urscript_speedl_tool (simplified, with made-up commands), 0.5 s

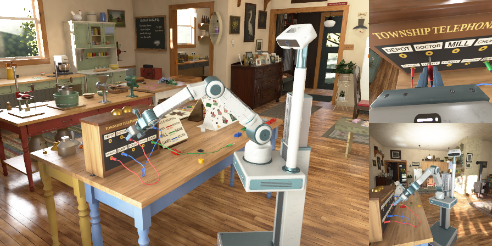R -308 537 1589, -59 65 47, 62 -1 79, 12. Base. Camera 746, 0 27 96, 100 1 0

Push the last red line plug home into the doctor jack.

speedl(in_tool([0.026, 0.000, 0.032, 0.00, 0.00, 0.00]), a=5)
rq_move(254)
set_base([0.000, 0.000, 0.000])
